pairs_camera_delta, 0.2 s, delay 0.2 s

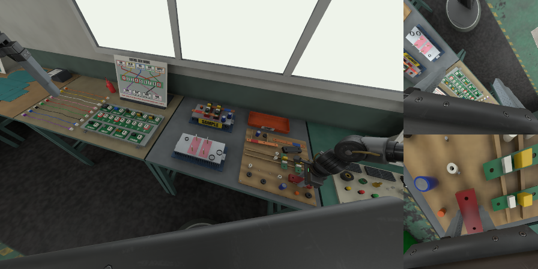R 487 228 681, 0 61 79, 39 -73 56, 35. L -366 -76 273, 0 61 79, -94 28 -22, 110. Base. Camera 1530, 0 -61 -79

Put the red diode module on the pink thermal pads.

R: position x=-70 y=-42 z=-14 rotation rx=+0.1 ry=+6.9 rz=+8.7 grip=-35 | L: position x=-1 y=+0 z=+0 | base forward=+0 left=+0 turn_left=+0.0
